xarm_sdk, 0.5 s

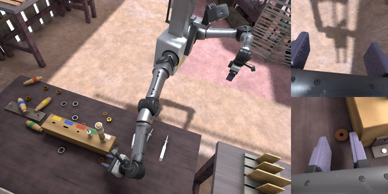R 101 -920 44, -89 -12 -44, -15 99 4, 34. L 449 3 109, 0 0 -100, 0 -100 0, 94. Base. Camera 381 -1112 983, -29 54 -79, 84 53 6
right.set_servo_cartesian([100.9, -920.1, 43.7, 175.5, -63.6, -167.2])
right.set_gripper_position(309)
left.set_servo_cartesian([449.0, 2.7, 108.7, 180.0, 0.0, 0.0])
left.set_gripper_position(850)
base.move(0.0, 0.0, 0.0)

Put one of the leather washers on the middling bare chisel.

right.set_servo_cartesian([86.3, -922.1, 35.4, 175.4, -63.6, -167.1])
left.set_servo_cartesian([448.5, 3.1, 107.9, 180.0, 0.0, 0.0])
